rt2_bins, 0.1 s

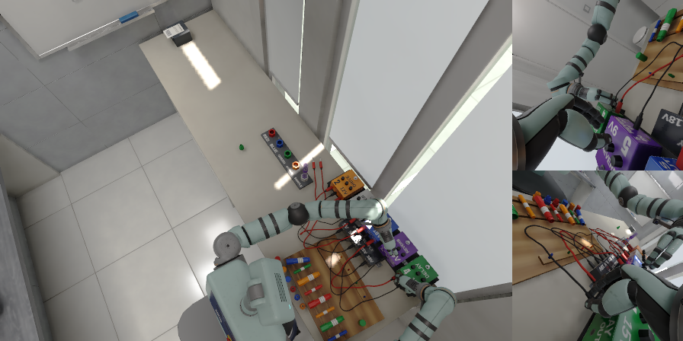R 625 -217 100, 0 0 -100, -16 99 0, 5, tips 14 31 104, 19 48 105, 3 49 104. L 658 -85 180, 27 -26 -93, 25 95 -20, 18, tips 12 -24 105, 17 -55 105, 4 -54 105. Base. Camera 166 -113 1509, 15 40 -90, 86 -50 -8

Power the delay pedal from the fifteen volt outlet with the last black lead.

0 129 128 128 128 128 128 255 128 130 127 128 126 127 128 127 127 128 128 128 128 128 128 197 128 128 128 128 128 128 128 128 128 128 128 128
